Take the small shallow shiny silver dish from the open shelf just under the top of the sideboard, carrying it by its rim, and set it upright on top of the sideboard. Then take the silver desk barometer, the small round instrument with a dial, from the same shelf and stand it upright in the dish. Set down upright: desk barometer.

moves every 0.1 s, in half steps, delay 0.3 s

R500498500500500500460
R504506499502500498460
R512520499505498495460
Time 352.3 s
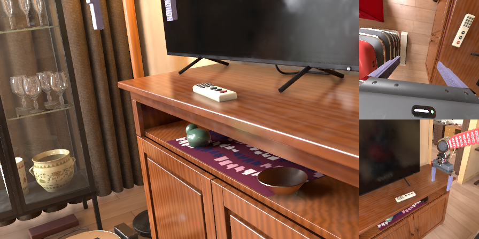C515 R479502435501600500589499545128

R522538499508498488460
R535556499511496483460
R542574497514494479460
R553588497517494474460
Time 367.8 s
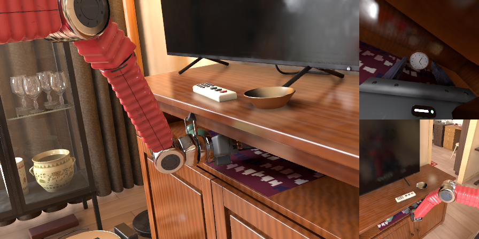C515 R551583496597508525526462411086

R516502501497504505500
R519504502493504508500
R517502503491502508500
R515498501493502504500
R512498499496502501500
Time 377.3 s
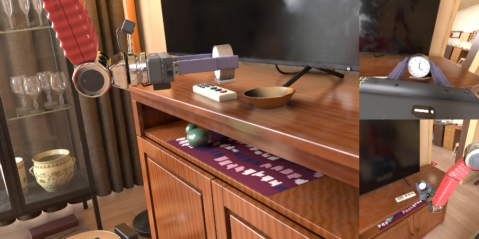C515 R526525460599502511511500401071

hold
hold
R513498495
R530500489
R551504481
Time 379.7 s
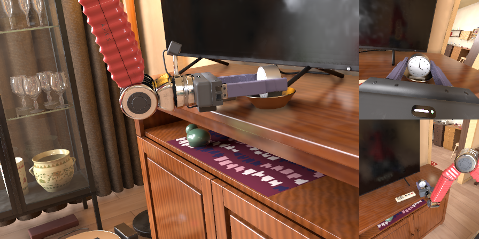C515 R545538454599502510510500401082

hold
R491496498
R479492496
R460486496
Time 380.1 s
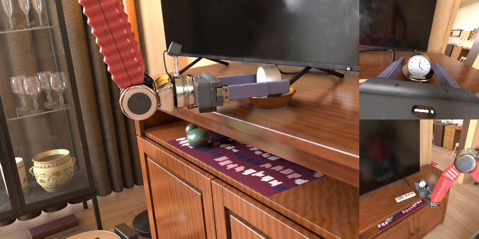C515 R545538454599502510510500401099

R444480496
R429474493
R418470491
R418468491
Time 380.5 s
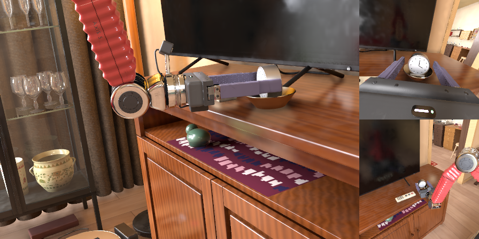C515 R536536453599503511511500401099

R423470492
R437474493
R454480495
R475488497
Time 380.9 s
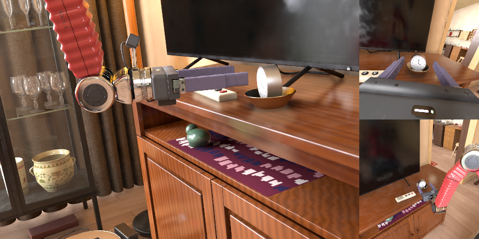C515 R520530452599503511511500401099

R489494498
hold
hold
hold
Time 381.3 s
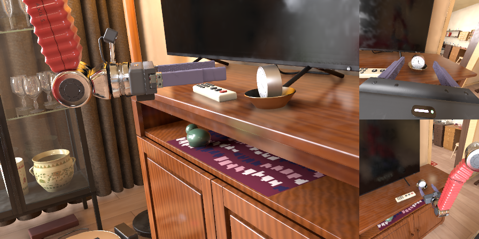C515 R515528451599503511511500401099

hold
hold
hold
hold
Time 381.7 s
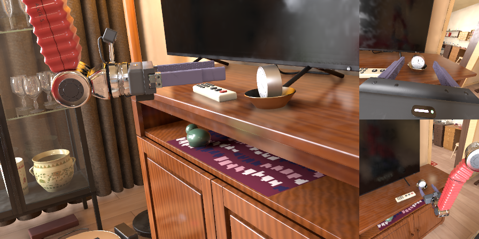C515 R515528451599503511511500401099

hold
hold
hold
hold
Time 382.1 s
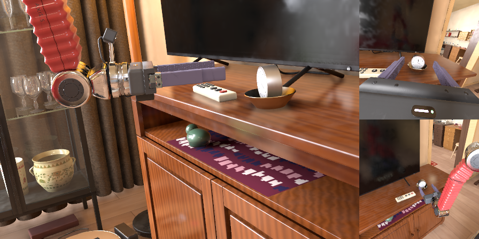C515 R515528451599503511510500401099

done
